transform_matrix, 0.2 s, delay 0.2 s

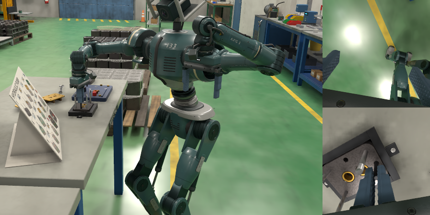R 373 -296 76, 0 1 -100, 86 52 0, 6. L 351 438 294, 0 1 -100, 12 -99 -1, 110. Base. Camera 1214 1166 623, -65 -69 -33, -73 68 3
right matrix: -0.515 0.857 -0.004 0.373 0.857 0.515 0.009 -0.296 0.010 0.001 -1.000 0.076; gripper: 0.006
left matrix: 0.993 0.120 -0.005 0.351 0.120 -0.993 0.013 0.438 -0.003 -0.014 -1.000 0.294; gripper: 0.110
base: 0.000 0.000 0.000

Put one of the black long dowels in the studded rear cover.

right matrix: -0.516 0.857 -0.004 0.373 0.857 0.516 0.008 -0.296 0.008 0.001 -1.000 0.073; gripper: 0.000
